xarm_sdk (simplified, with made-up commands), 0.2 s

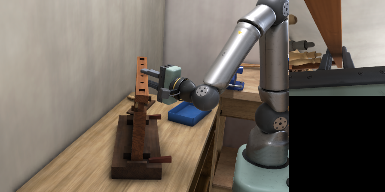R 450 202 259, 92 -38 6, -6 1 100, 21. Base. Camera 134 1178 568, 29 -89 -34, -95 -31 2
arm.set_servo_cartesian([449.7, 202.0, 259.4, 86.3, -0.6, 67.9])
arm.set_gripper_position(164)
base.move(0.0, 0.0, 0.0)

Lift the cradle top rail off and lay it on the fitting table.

arm.set_servo_cartesian([451.5, 203.0, 258.7, 87.4, -1.7, 67.9])
arm.set_gripper_position(1)
base.move(0.0, 0.1, 0.0)
